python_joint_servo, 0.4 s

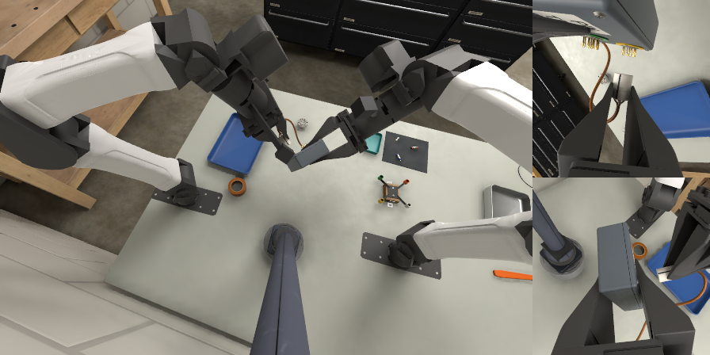R joints 44 -9 107 67 38 82, 137 -5 250, -43 68 -60, 62 70 36, 28. L joints 57 -26 109 67 95 92, 180 61 217, 34 -37 -86, -50 70 -50, 18. Camera -101 16 623, 41 11 -91, 27 -96 0
right.servo_j([0.760, -0.164, 1.872, 1.173, 0.664, 1.436])
right.gripper.move(0.028)
left.servo_j([0.997, -0.453, 1.909, 1.163, 1.660, 1.613])
left.gripper.move(0.018)

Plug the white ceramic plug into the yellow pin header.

right.gripper.move(0.018)
left.servo_j([0.997, -0.454, 1.920, 1.151, 1.650, 1.609])
left.gripper.move(0.008)
